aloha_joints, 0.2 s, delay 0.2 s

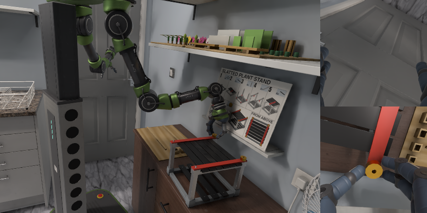R joints 38 18 90 -28 -87 -130, 467 -569 1011, 0 9 -100, 3 100 9, 24, tips 0 -21 146, 12 20 147, -12 20 146. L joints 41 36 76 -30 -114 -46, 531 686 1111, 33 34 -88, -94 6 -33, 126, tips 0 75 145, 12 -74 147, -12 -74 147. Torso joints 771. Base. Camera -440 -1066 1471, 66 68 -32, 73 -67 8
[0.716, 0.636, 1.333, -0.522, -1.983, -0.802, 1.00, 0.000, 0.075, 0.145, 0.012, -0.074, 0.147, -0.012, -0.074, 0.147, 0.659, 0.314, 1.577, -0.481, -1.512, -2.261, 0.19, 0.000, -0.021, 0.146, 0.012, 0.020, 0.147, -0.012, 0.020, 0.146, 0.771, 0.000, 0.000, 0.000]

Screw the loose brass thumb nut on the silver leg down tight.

[0.716, 0.637, 1.330, -0.522, -1.982, -0.801, 1.00, 0.000, 0.075, 0.145, 0.012, -0.074, 0.147, -0.012, -0.074, 0.147, 0.658, 0.309, 1.582, -0.483, -1.499, -2.272, 0.02, 0.000, -0.006, 0.140, 0.012, 0.008, 0.143, -0.012, 0.009, 0.143, 0.771, 0.000, 0.000, 0.000]
